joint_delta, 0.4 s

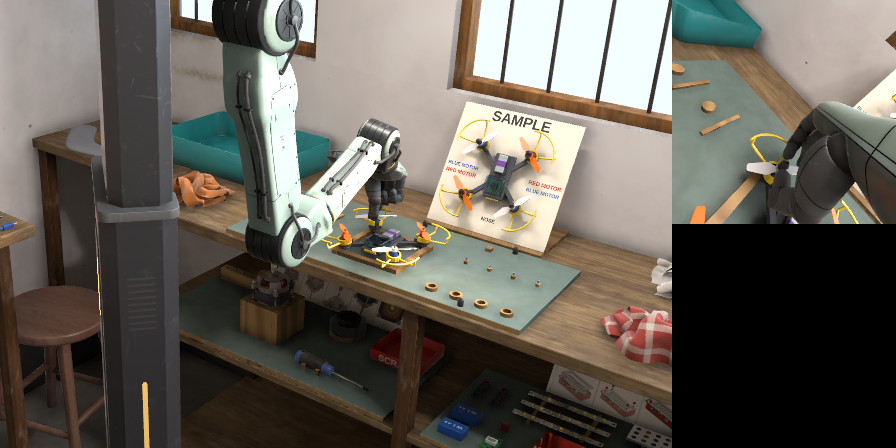R joints -40 5 110 11 -75 -16, 442 382 63, 3 5 -100, 54 84 6, 7, tips 22 37 129, 24 75 131, 8 52 88, -13 49 78. Torso joints 686. Base. Camera -202 -1378 838, 27 88 -40, 96 -27 6

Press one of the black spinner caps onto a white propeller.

R508499488519507471499t500500500i500500500m500501501r500500501 B500500500
